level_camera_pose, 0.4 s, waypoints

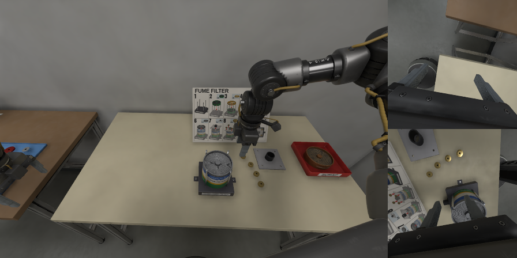R 185 473 388, -1 100 0, -4 0 -100, 56. L -564 507 244, 0 100 0, 5 0 100, 110. Base. Camera 1520, 0 69 72, 100 0 0
R546618347499600500496500400056 L359627311500600500505500600110 B500500500

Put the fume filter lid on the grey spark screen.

R582625361500600500496500400056
